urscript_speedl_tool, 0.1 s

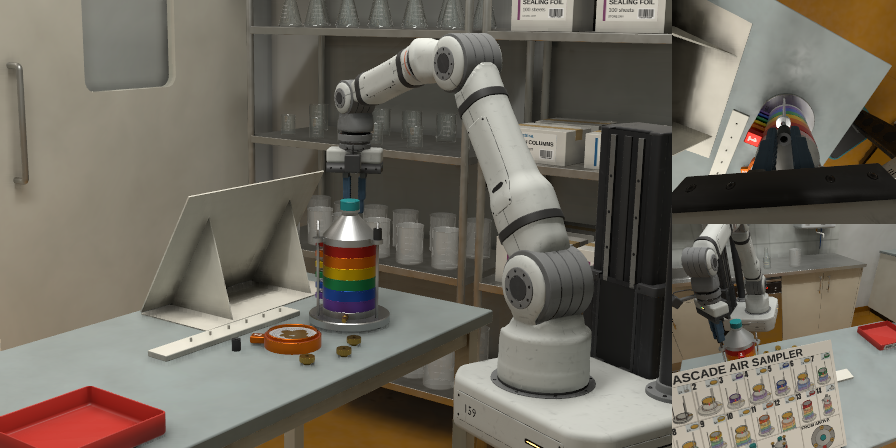R 39 397 2075, 0 100 0, 99 0 -14, 16. Base. Camera 621, 0 20 98, 100 0 0

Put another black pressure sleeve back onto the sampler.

speedl(in_tool([0.000, 0.001, 0.025, 0.00, 0.00, 0.00]), a=5)
rq_move(234)
set_base([0.000, 0.000, 0.00])
